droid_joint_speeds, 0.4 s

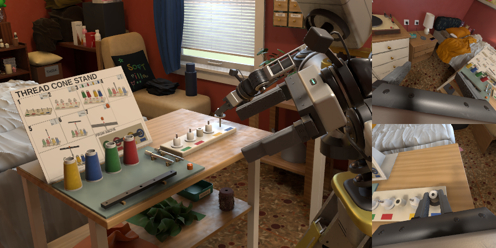R joints 75 124 -106 119 -151 27 71, 281 -605 881, 62 -41 -67, -56 -83 0, 23. L joints -15 65 84 139 -85 96 31, 298 381 1184, 88 -9 -46, -3 -99 12, 110. Torso joints 376. Base. Camera 371 958 1407, 2 -94 -34, -100 -1 -4

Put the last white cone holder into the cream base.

[0.41, -0.05, -0.45, -0.11, -0.25, 0.01, 0.03, 1.00, 0.01, 0.02, 0.01, -0.01, 0.01, 0.01, 0.01, 0.00, -0.005, 0.000, 0.000, 0.000]
